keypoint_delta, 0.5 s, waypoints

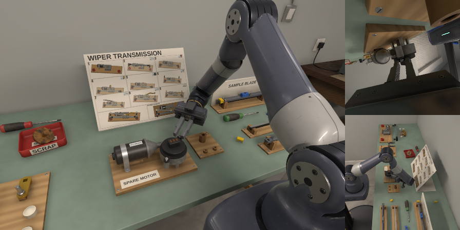R 41 413 499, -42 29 -86, 90 0 -44, 17. Base. Camera 1359, 2 56 83, 100 -4 0

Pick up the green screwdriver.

R504487508500500501500500501 B500500500
